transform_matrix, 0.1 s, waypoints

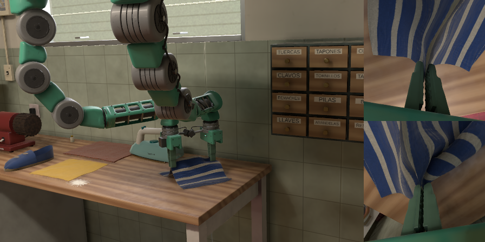R 545 -58 51, 1 0 -100, 47 88 0, 3. L 401 29 51, 1 0 -100, -47 -88 0, 6. Base. Camera -844 -1056 579, 76 62 -20, 63 -78 -5
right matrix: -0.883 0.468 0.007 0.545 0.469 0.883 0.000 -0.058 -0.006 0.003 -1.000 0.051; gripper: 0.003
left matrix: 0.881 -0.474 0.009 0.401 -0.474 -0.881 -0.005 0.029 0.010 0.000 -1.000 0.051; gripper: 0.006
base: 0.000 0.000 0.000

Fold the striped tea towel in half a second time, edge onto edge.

right matrix: -0.853 0.522 0.007 0.503 0.522 0.853 0.000 -0.071 -0.006 0.003 -1.000 0.120; gripper: 0.006
left matrix: 0.850 -0.527 0.002 0.365 -0.527 -0.850 0.001 0.034 0.002 -0.002 -1.000 0.119; gripper: 0.000
base: -0.001 0.000 -0.001
